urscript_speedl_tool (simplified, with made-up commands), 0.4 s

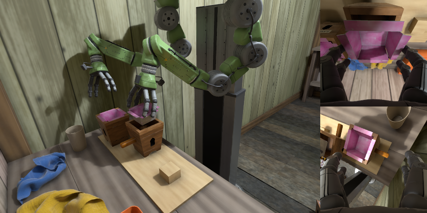R -317 301 906, 10 90 -42, -83 30 46, 126, tips 18 -74 147, 18 74 147, -18 74 147, -18 -74 147. L -109 322 712, -31 92 -22, 59 0 -81, 114, tips 19 65 147, 18 -64 147, -18 -63 147, -18 62 147. Base. Camera 542, -3 41 91, 100 8 0

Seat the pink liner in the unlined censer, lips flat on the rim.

right: speedl(in_tool([0.000, 0.000, 0.000, 0.00, 0.00, 0.00]), a=5)
right: rq_move(0)
right: set_thumb([0.000, 0.000, 0.000])
right: set_index([0.000, 0.000, 0.000])
right: set_middle([0.000, 0.000, 0.000])
right: set_ring([0.000, 0.000, 0.000])
left: speedl(in_tool([0.034, -0.005, 0.076, -0.01, -0.19, 0.00]), a=5)
left: rq_move(28)
left: set_thumb([0.000, 0.000, 0.000])
left: set_index([0.000, 0.000, 0.000])
left: set_middle([0.000, 0.000, 0.000])
left: set_ring([0.000, 0.000, 0.000])
set_base([0.000, 0.000, 0.000])
